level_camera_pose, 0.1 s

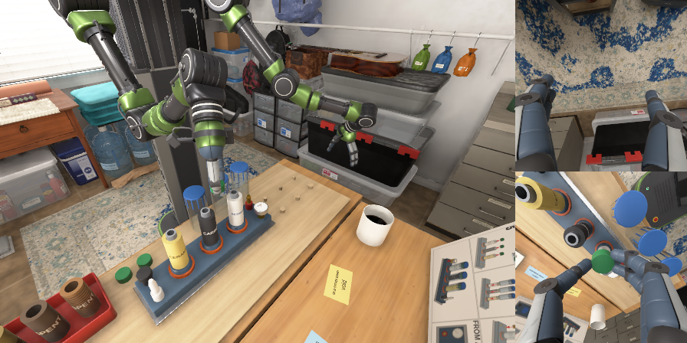R -96 337 420, 0 100 0, -16 0 99, 26, tips 0 -21 145, 12 22 146, -12 23 146. L 388 593 940, 0 100 0, -55 0 84, 126, tips 0 75 145, 12 -74 147, -12 -74 147. Base. Camera 1383, 0 59 81, 100 1 0
R476584355500600500484500599026t500500500i500500500m500500500 L597648485500600500445500584126t500500500i500500500m500500500 B500500500

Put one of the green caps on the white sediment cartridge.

R483584357500600500483500599011t500508498i500494498m500493498
